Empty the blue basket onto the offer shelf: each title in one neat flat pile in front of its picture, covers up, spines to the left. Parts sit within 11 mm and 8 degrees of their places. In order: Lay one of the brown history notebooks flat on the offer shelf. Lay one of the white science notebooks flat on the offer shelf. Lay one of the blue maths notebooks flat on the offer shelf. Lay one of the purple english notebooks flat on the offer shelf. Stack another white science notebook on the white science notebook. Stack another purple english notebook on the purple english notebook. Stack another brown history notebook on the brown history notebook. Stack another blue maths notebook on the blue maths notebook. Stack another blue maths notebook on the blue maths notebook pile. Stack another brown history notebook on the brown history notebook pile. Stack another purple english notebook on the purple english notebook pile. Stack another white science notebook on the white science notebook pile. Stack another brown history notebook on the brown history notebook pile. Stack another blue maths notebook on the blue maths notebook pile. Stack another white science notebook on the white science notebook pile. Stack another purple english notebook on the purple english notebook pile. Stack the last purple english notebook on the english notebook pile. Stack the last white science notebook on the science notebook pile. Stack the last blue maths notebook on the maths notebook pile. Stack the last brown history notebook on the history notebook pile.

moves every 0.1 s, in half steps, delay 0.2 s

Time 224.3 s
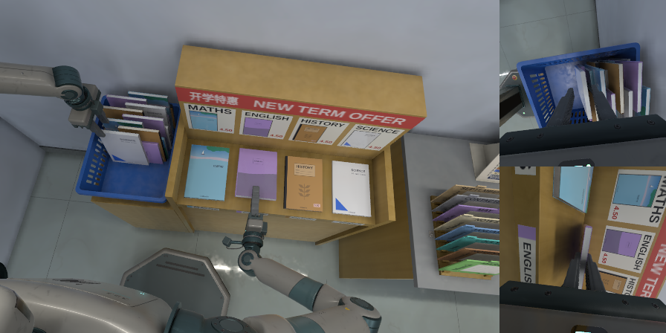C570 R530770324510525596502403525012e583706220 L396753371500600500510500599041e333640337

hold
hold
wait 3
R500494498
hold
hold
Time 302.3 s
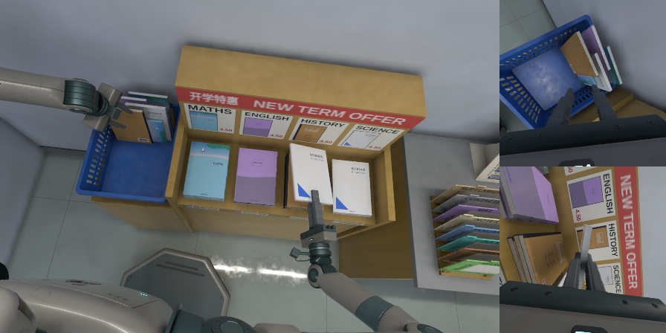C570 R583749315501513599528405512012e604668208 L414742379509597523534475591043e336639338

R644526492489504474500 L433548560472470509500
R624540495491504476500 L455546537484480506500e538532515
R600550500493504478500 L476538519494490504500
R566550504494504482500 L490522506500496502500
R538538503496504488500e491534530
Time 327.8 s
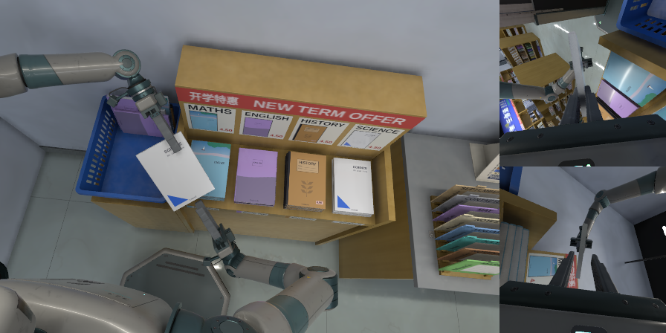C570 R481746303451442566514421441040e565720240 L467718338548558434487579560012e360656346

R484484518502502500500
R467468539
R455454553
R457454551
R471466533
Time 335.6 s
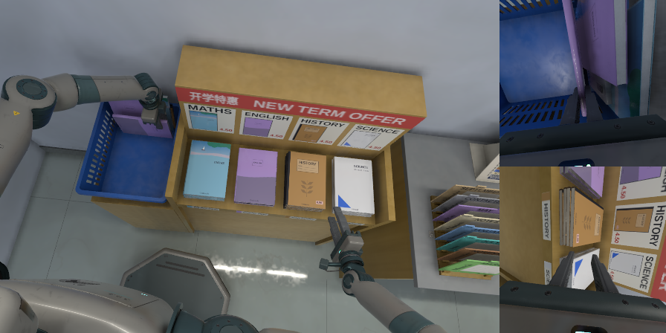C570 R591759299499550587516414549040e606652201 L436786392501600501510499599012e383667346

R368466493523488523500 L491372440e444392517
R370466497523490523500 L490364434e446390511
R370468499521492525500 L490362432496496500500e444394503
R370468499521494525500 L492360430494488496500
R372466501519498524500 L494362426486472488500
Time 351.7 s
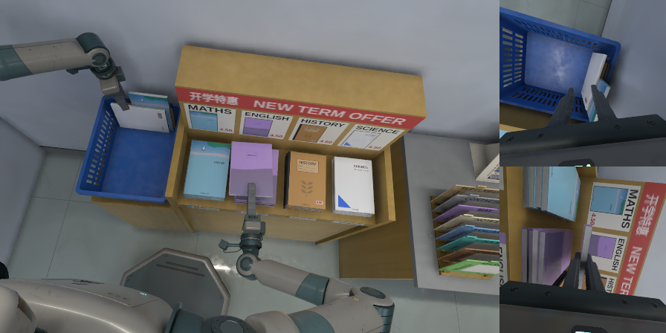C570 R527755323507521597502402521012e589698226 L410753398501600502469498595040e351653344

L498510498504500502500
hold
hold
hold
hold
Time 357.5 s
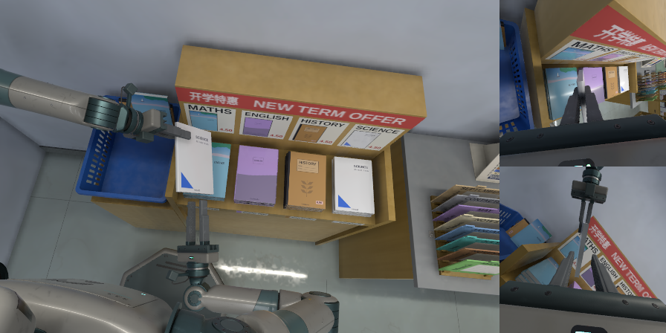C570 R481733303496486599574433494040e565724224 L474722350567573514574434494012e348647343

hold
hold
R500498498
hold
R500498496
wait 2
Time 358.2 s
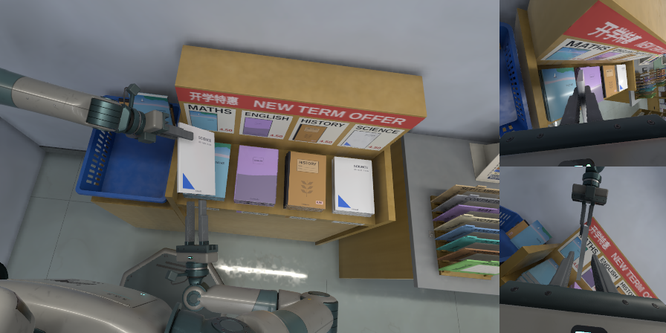C570 R481733303496486599574433494040e565724224 L474722350567573514574433493012e348647343

R500500498
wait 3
R497496528502500500500
R497492558504500500500 L500496498498500498500
R496488580
R496488578e493498554
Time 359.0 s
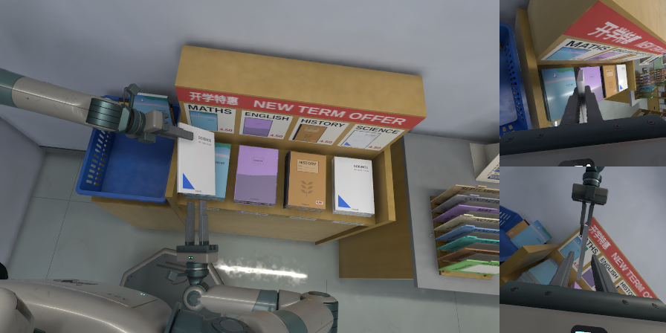C570 R481733305496485599574433493040e564724226 L474722350567573514574433493012e348647343

R497490552e495498540 L498498498
R497494522500500500461e497498522
hold
hold
hold
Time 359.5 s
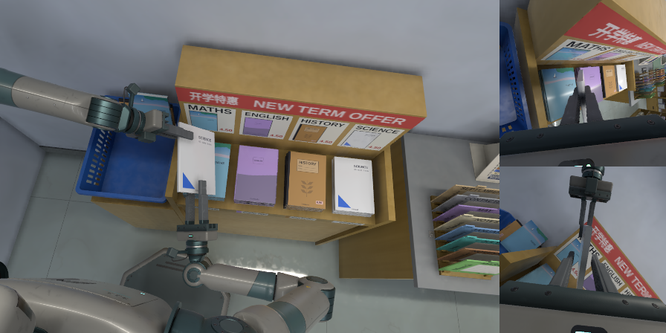C570 R480732318496484599574433492014e563724233 L474722351567573513574433493012e348647343

L500498498500500500518
hold
hold
hold
R502498498 L498496496500500500540
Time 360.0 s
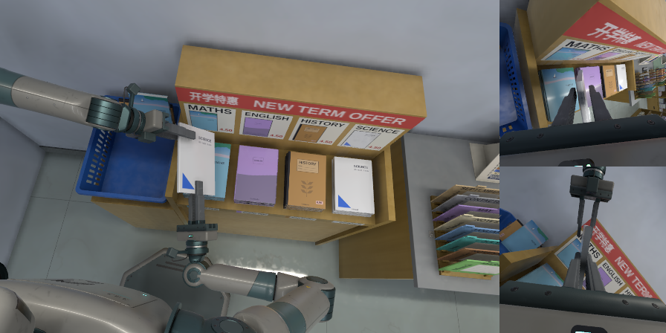C570 R480732318496485599574433493012e563723233 L474722351567573513574433493030e348646343

R514506500 L488486494
R534518501500500498500 L472474493498498500500
R570526500498502492500 L446466489494488504500
R606530497494502486500e577440478 L424468486490474508500
R636526495492502480500e597416472 L406486486486454512500
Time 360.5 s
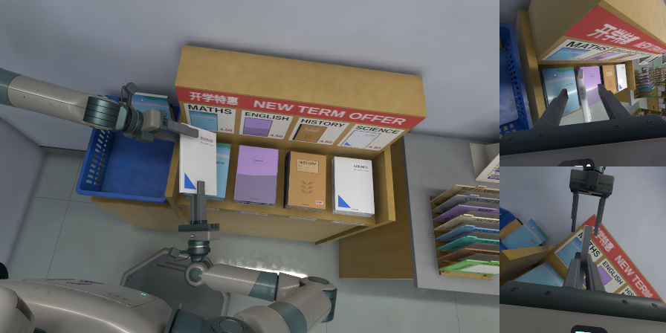C570 R484734318496486599574433493012e567721232 L471719350567573513574433494070e344644342

R654518492491502476500e603400466 L398508492484436516500
R660514492489504474500e597394458 L400526504484424518500e478524487
R660514490489504474500e585394456 L407536520486418520507
R658514492491504474500e573396458 L427546552490418518500
R658516490491504474500e561400459 L448554585490422514500
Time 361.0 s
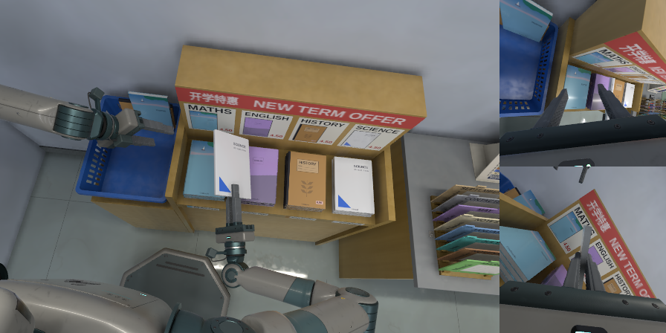C570 R515740317496495600561421499012e589699223 L450719349550582530574442534074e334646337

R658514492491504476500e551406461 L465560613486430512500
R658514492489504476500e543410463 L475564627480436510500
R656512492489504474500 L481564632474442509500
R654512492491504474500 L483564628468446507500
R644510492491504474500 L485560618464452507500
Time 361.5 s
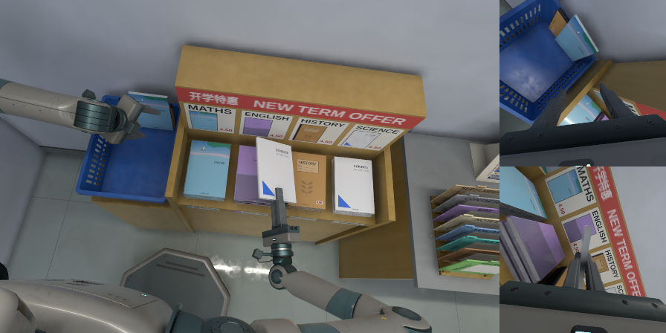C570 R548744316497504600546412505012e599681215 L441730368523589539551454573077e342651340

R636510493491504476500 L485556610464456507500
R634510493491504476500 L488556600468462507500
R642514493491506476500 L490564588474466507500
R648514494491506476500 L492562562482474506500
R650516494491504474500 L495550536
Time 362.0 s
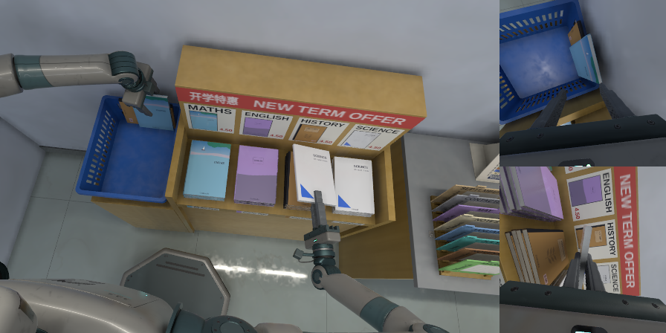C570 R584747314501514599527404513012e605665208 L438746397504599517519483597077e364658346

R640520495489504474500e504492512 L496532514498494500500
R626530499489504474500
R594534502491504478500 L496504500502500500500
R562532506494504484500
R532524503
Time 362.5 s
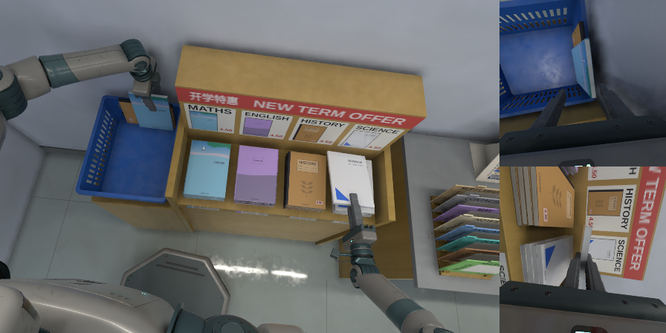C570 R616753314507522597508403522012e605663209 L437755403501599510510490599077e371662346

R510510502500502496500
R500500498
hold
hold
hold
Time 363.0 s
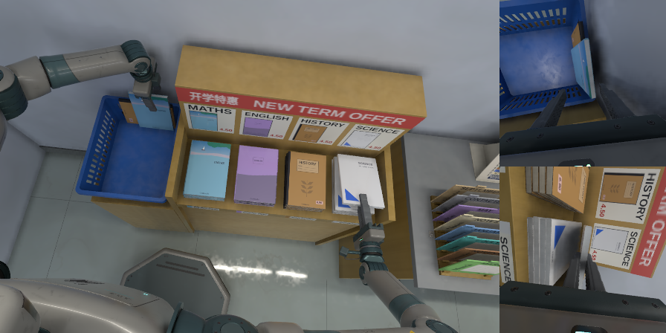C570 R622758314510524597503403524012e605666211 L437755404501599511510489599077e371663346

hold
R496496500
R494494500
hold
hold
hold
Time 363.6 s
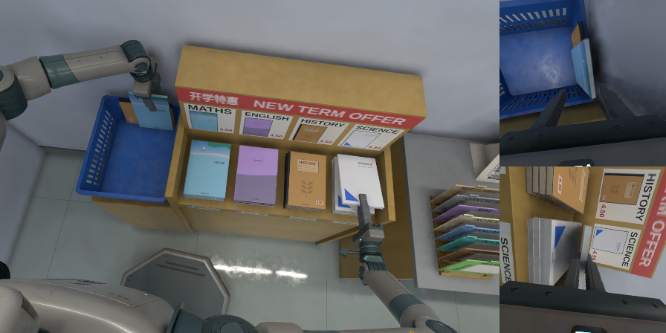C570 R622758314510524597503403524012e605666211 L437755404501599511510489599077e371663346

R498502500 L498514500500500500503
R500508500 L498534502
L498556502
R498502500502500498540 L498566500e526534491
R496498500502500498540 L496564488
R496500498498500500532 L497552476
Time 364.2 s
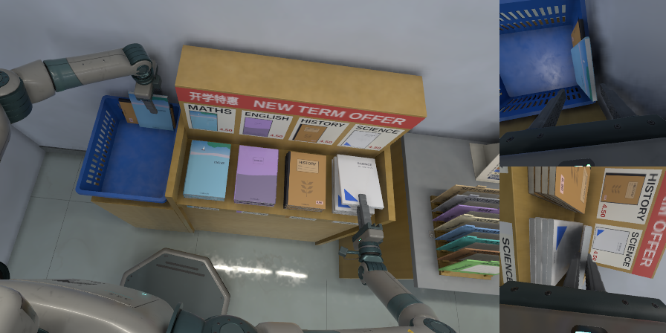C570 R622759315510524597503403524012e604667212 L437762404501599510510490599080e374667345

R498504496480500502500 L495534468
R498506492460500503500 L495518464
R498506488446500505500 L495506474
R496506482444500505500 L496502486502500498460
R493504472456500505500 L496500496502500500460
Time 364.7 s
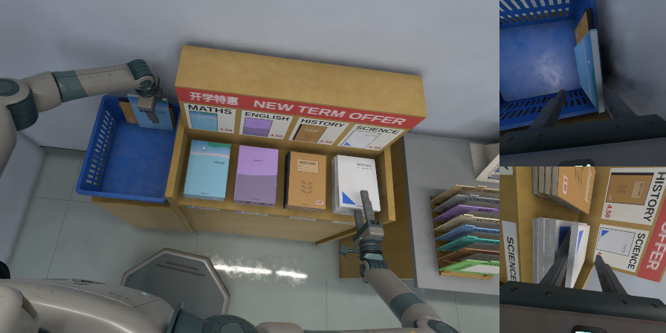C570 R623761314510538592504408538058e606660209 L437772399501599511510489599080e372671344

R491502460472498503500 L498500498500500500460
R491498448486498502500 L498498498500500500460
R489496444496500500482 L498496498500500500462
R475494457502498500500 L498494498
R455492475508496500500 L498492498
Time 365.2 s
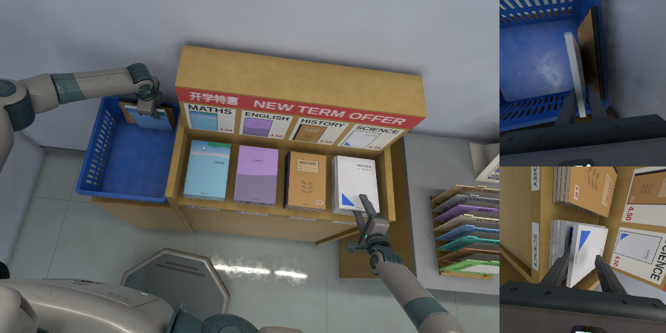C570 R622762307508561579506421561058e607651203 L436772398501599511510489599012e372671344

R422488486516490502500 L496480490
R388484487524486503500 L494462480
R364482485528480505500 L493430460
R352478484532476505500 L493400440e448442507
R348478486532472507500 L490378428e442430507
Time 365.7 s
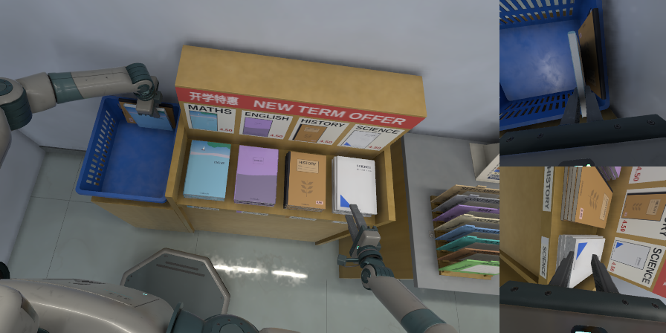C570 R606760301502552585503415552040e606652201 L436768396501599511510488599012e368668344

R346480486534470509500 L490370422498500500500e446424505
R346482488536470509500 L490370420496498500500
R348482488538470509500e489566536 L490370418494498498500
R348484490540470511500 L492372414484494496500
R350482494542472511500 L492374408474490491500
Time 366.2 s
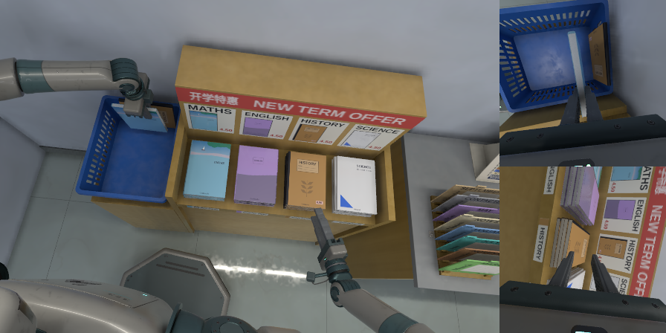C570 R573756299481529594499404529040e605662205 L435741380501599511510488599012e354652345

R350484496544474511500 L496378404462486487500
R352482498544478511500 L502388404456482483500e462464489
R352482500544482509500 L522416411450480481500
R354482502544486507500e445610551 L542450423446478481500
R354484504544488507500e435612552 L566486436445478479500
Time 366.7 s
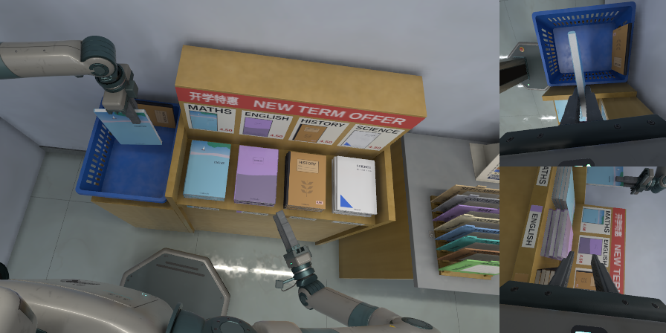C570 R539753298461495592504400497040e598684214 L434715359511599488500512599012e345643343

R354482508544490505500e425610554 L583508444445476479500
R354482510544492505500e417608554 L591520448445476479500
R354480510546494503500e409602556 L591522450445476479500
R356480510544492503500e405594560 L587520452447476479500
R364480511540492501500e407580558 L581518456450478481500
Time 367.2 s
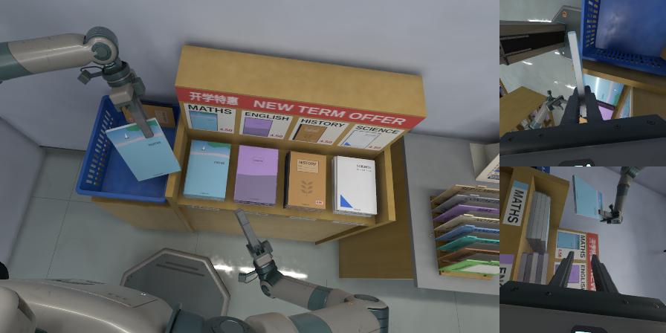C570 R507750300455463581510407464040e581709226 L451714346531582452488554584012e353656344

R392484509532492501500e425558548 L563514468460482485500
R426488506522496501500e445538537 L545508477472488489500
R462494503512498498500e471518521 L524502487486494494500
R484496500
hold
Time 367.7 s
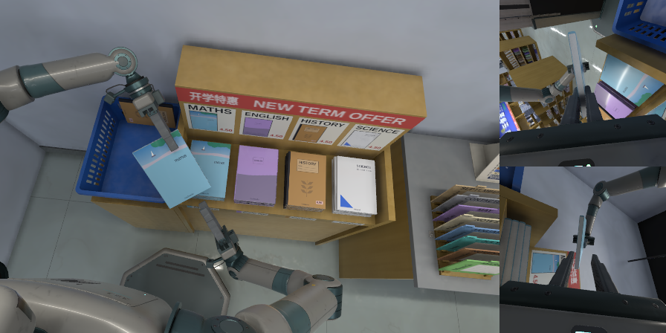C570 R482746303452443567514420441040e565721236 L466718338548559435486578560012e359669342

L498496498498500500500
hold
hold
hold
hold
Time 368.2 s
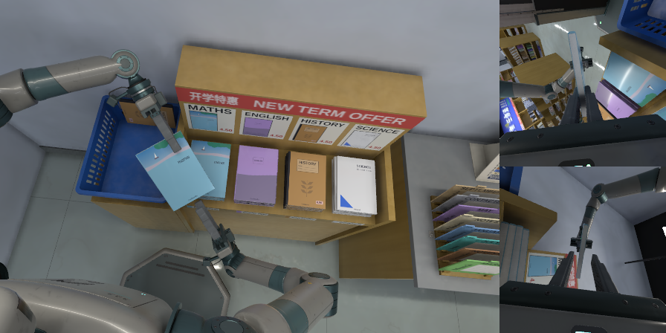C570 R481746303451443566513421441040e565721236 L466718338548558434486579559012e359670342

hold
R500500498
hold
R500500498
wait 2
R486482518
R469466537502500500500
R459452553
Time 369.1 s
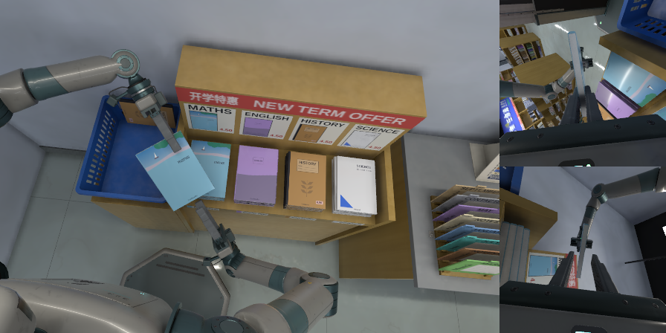C570 R481746303451443566513421441040e565721236 L466718338548558434486579559012e359670342

R459454551 L498498498
R471468535
R486484516500500500460
hold
hold
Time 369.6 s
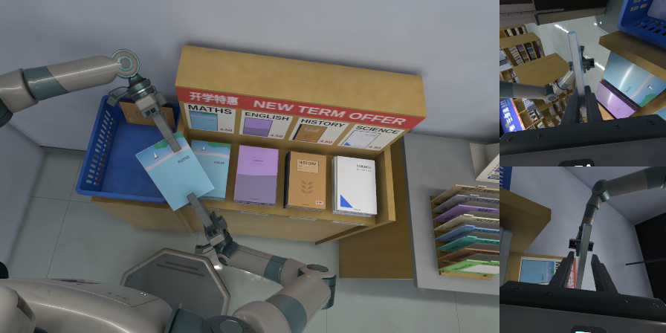C570 R474738313452442565513421440040e564721241 L466718338548558434486579559012e359670342

hold
L498498498500500500518
hold
hold
hold
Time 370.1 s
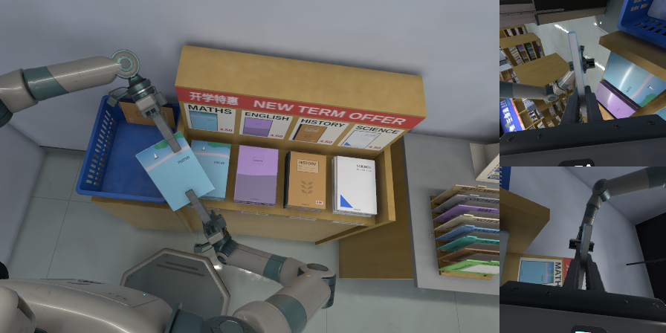C570 R474738313452442566513421440012e564721241 L466718338548558434486579560030e359670342

R500496496 L498496498500500500540
R506504490 L492490508
R514514484498502502500 L481480524
R524526483488510502500 L463480547508502504500
R532530487476518501500 L446488569518504508500
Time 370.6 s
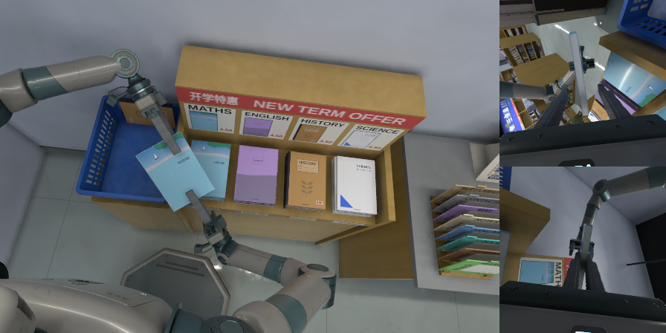C570 R474739312452442566513421440012e564721240 L466717339548558434486579559070e359669342

R536530499466524501500e519496452 L434516584534508513500
R538528511460530501500e521494455 L430542592546514515500
R533524525456532501500 L428564594554520513500e498466508
R531520531454534501500 L428570598558522511481
R529518537454532501500 L428570600562522510500
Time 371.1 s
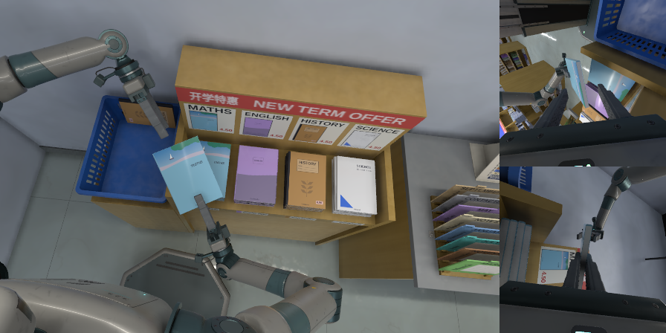C570 R482746312465461585505409460012e568720229 L453720356540574446485564576070e357661344

R527516539456532501500 L428570600562520510500
R521516543456532501500 L430568600562516514500
R513518544456532503500e472522507 L429568602562510520500e476490493
R495526540458532503500e453534523 L427566602559502525500e486490498
R481530534460530501500 L428564600557496529500
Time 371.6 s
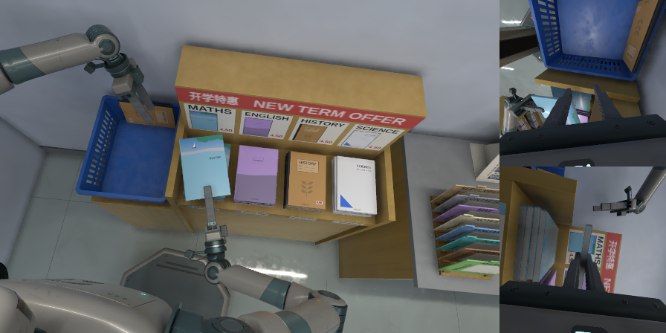C570 R488751321490497599499400497012e567722224 L437736379526594480495522597051e351658343

R473528523468522499500 L434568590549492531500
R476520513478516499500 L442574575541490531500
R486510504 L463584549527490525500
R494502500 L481588524516490516500
L494576508
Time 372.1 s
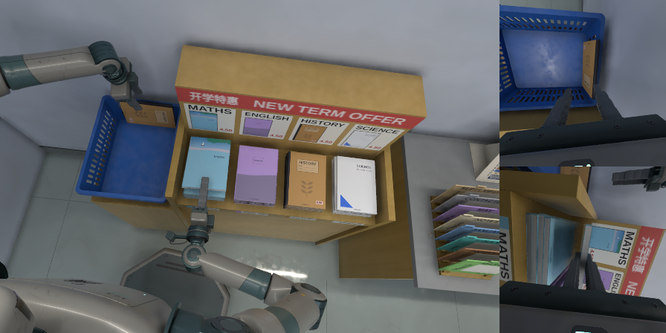C570 R485757328509524597502403524012e555730229 L422752400504598517491483598051e353661343

L498556498504496504500
L500528498e516512500
hold
L500500498500500500500
R500498498 L500498496
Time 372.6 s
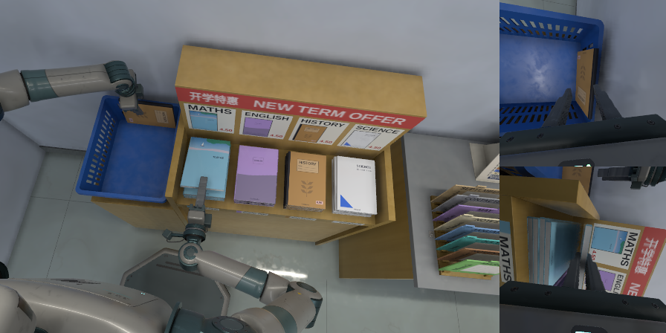C570 R484758328510524597502403524012e555730229 L420766402498598522489478597051e357667342

hold
hold
hold
R500504498 L504516512500514500496
R500510500 L507534526500528500500
R500512500 L511550534500534500500
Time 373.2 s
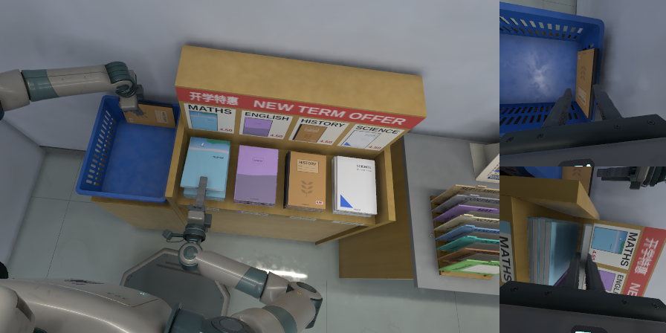C570 R484758328510524597502403524012e554730229 L421767403498598521491478597047e358667343

R500506500502500500540 L509554532500530500500
R500500498502500500540 L505548522500520500500
R500500498498500500535 L502536510
R500504494480500502500 L500522494
R500508492460502505500 L496514480
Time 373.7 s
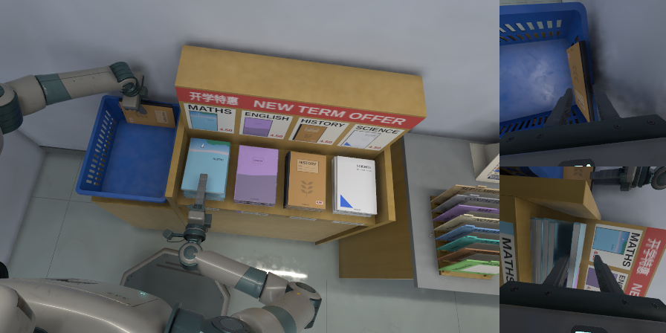C570 R484760328510524597502403524058e554730229 L422778409502598520510480597047e366674342

R500510490446500507500e511486544 L495516464
R496510484444500507500e509484552 L495524456
R495506472456498503500e507488538 L497534464
R495502460472498501500 L499538476
R495500448486500502500 L498528488
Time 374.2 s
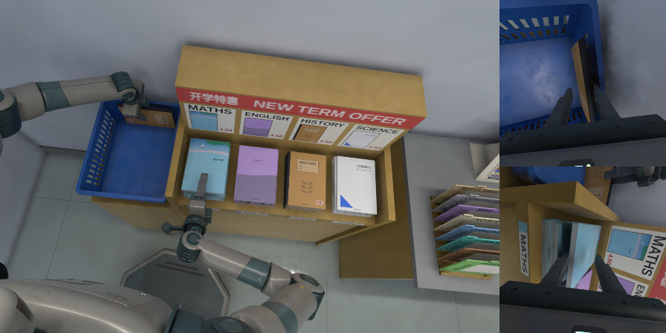C570 R484762326508556582506417556058e556728236 L422783403502598521510479597047e363677340

R495498442494500502482 L500514494500500500460
R495496454500502502500 L500502498500500500460
R497492470506502504500 L500498500500500500460
R495484478512504508500 L500498498500500500489
R495476474518506512500 L500494496
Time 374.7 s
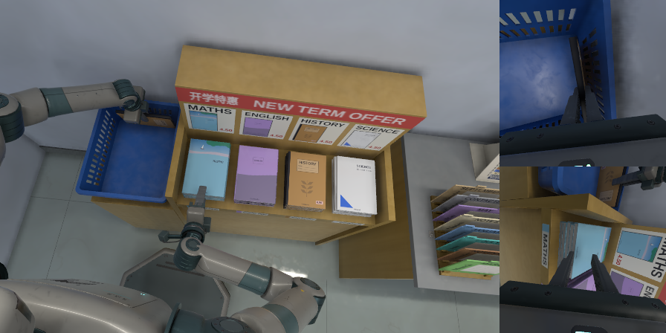C570 R483762316507561579507421561040e556728232 L421787402502598521510479597011e364679339

R493472468522508513500 L500482488
R495468466526512513500 L499464474e478476505
R495468466528512511500 L495432454e452456505
R495468468528514509500 L492406434e434442502
R499470474530514507500 L490388418e424436498
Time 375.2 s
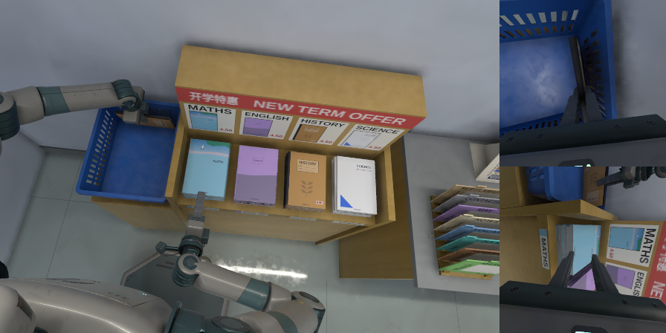C570 R482756310508548588519413546040e555730220 L421782398502598521510479597012e359675340

R500470480530514507500 L490382412e428436496
R502472486530514507500 L490380410e436436494
R502472488530512509500 L492378410498498498500e438438490
R502472490528510509500 L492378406492488494500e440442487
R502472488528508511500 L494380402486478488500e440446483
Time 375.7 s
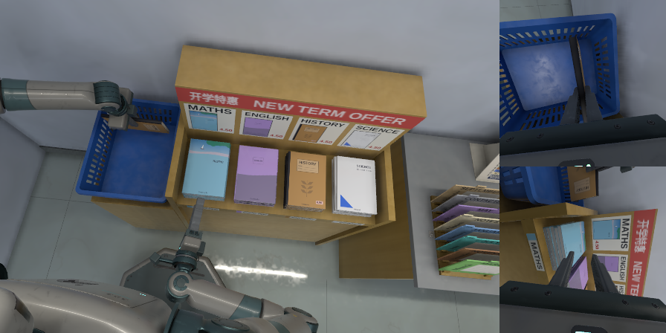C570 R482750306516527595528407523040e550733212 L419757379503598522510478597012e342661339

R500472490526506513500 L494382398478462479500
R498474490526502515500 L499388396473452473500
R496476490524500517500e506496500 L516400400469442469500
R496476490522498519500 L540416409467440467500
R496476492521496523500 L578444424467436465500
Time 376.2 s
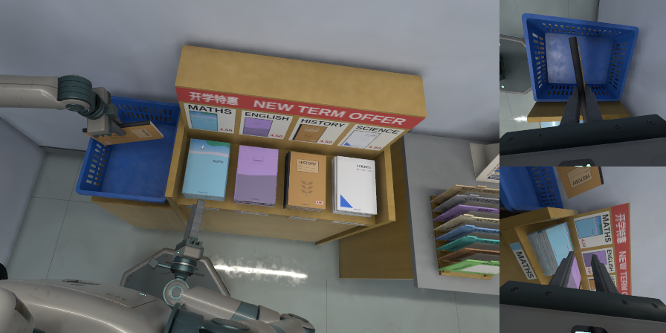C570 R481744304517510598538407503040e549733209 L419732357514599509479495598012e328651333

R496476494519494524500 L610468437465434463500
R496476494519492526500 L635486445465434461500e536546515
R494476494517492528500 L643492451465434461500e546552517
R492476494517492528500 L647494454465434461500e552562515
R492476492517492528500 L645492454465432461500e556572511
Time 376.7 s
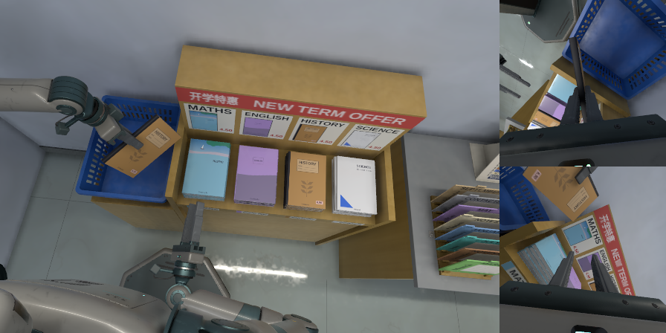C570 R480739303512498599555417491040e552732209 L442725343540592497437530572012e331657334

R492476494517494526500 L641492455467434461500e560582505
R494478494517496524500 L631492459469438463500
R496480496514498518500 L605492467475452469500
R496486496510500512500 L573494478483466478500
L538494487490482488500
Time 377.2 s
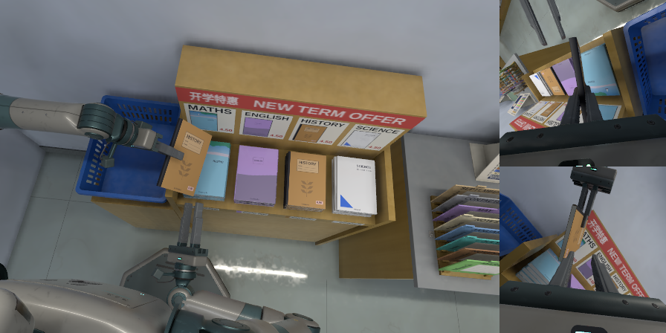C570 R479734302510487599571431484040e552732210 L472724334564577502425561526012e344675335

R498496498502500502500
L504496496
L500498498500500498500
hold
hold
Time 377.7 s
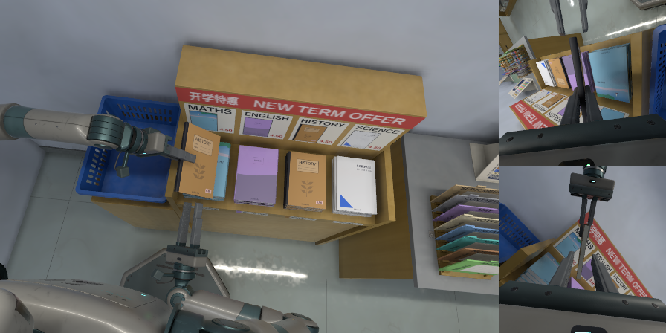C570 R478733302510486598573433483040e552732210 L477723333567574504427566517012e347679334

R501494528
R505492556
R506488578e501502558
R506488576
R505490554
